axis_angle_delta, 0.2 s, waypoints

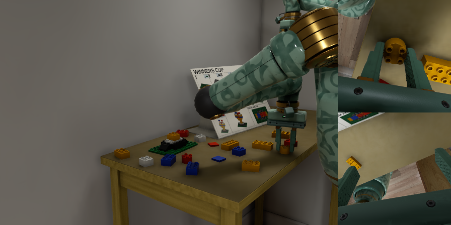R 543 -361 1134, 0 0 -100, 0 -100 0, 110. L 298 14 820, 0 0 -100, 91 41 0, 30. Base. Camera -269 876 1134, 80 -57 -19, -58 -81 -2

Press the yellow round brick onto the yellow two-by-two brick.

right position: 0.0 0.0 0.0
left position: 0.2 0.1 1.4; rotation: 0.02 0.06 -1.00 0.5; gripper: 0.0
base: 0.0 0.0 0.0
